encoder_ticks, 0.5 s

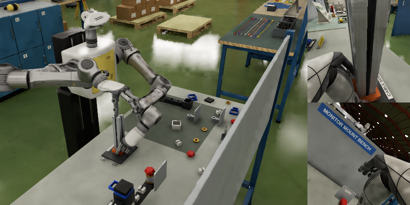R joints 73 109 -63 135 51 -49 69, 586 -409 345, 45 -6 -89, 89 1 45, 104, tips 9 -10 133, 25 112 135, 6 113 135, -11 113 131. L joints 71 0 -60 75 93 -66 1, 457 -302 28, -51 -1 -86, -5 100 2, 36, tips 12 -12 134, 16 -80 135, 7 -48 68, -11 -47 60. Torso joints 620. Base. Camera 1162 -1197 940, -44 75 -50, 86 51 1
2876,3291,1336,3587,2623,1489,2838,104,9,-10,133,25,112,135,6,113,135,-11,113,131,2856,2042,1369,2907,3106,1299,2065,36,12,-12,134,16,-80,135,7,-48,68,-11,-47,60,620,0,0,2048

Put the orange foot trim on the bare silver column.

2876,3291,1336,3586,2622,1489,2838,104,9,-10,133,25,112,135,7,113,135,-11,113,131,2855,2042,1368,2907,3104,1300,2065,38,12,-11,134,16,-82,135,7,-48,68,-11,-47,60,620,0,0,2048
